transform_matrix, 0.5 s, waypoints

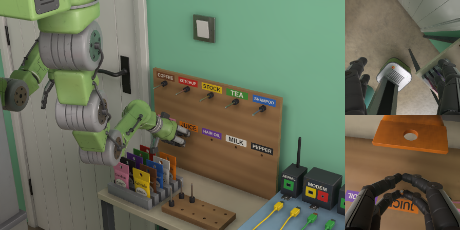R 668 -110 147, 75 -19 -63, 10 98 -17, 0, tips 18 -7 146, 18 6 146, -18 8 146, -18 -10 146. L 516 275 266, 0 0 -100, 63 -78 0, 126, tips 18 74 147, 18 -74 147, -18 -74 147, -18 74 147. Base. Camera -792 -1027 1011, 76 50 -41, 54 -84 -3
right matrix: -0.653 0.097 0.751 0.668 -0.070 0.980 -0.188 -0.110 -0.754 -0.175 -0.633 0.147; gripper: 0.000; thumb: 0.018 -0.007 0.146; index: 0.018 0.006 0.146; middle: -0.018 0.008 0.146; ring: -0.018 -0.010 0.146
left matrix: 0.779 0.628 -0.001 0.516 0.628 -0.779 -0.003 0.275 -0.002 0.001 -1.000 0.266; gripper: 0.126; thumb: 0.018 0.074 0.147; index: 0.018 -0.074 0.147; middle: -0.018 -0.074 0.147; ring: -0.018 0.074 0.147
base: 0.000 0.000 0.000

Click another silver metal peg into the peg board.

right matrix: -0.654 0.097 0.750 0.648 -0.070 0.980 -0.187 -0.109 -0.753 -0.175 -0.634 0.148; thumb: 0.018 -0.008 0.145; index: 0.018 0.006 0.145; middle: -0.018 0.006 0.145; ring: -0.018 -0.008 0.145
left matrix: 0.782 0.623 0.003 0.516 0.623 -0.782 -0.003 0.275 0.000 0.004 -1.000 0.266
base: 0.000 0.000 0.001
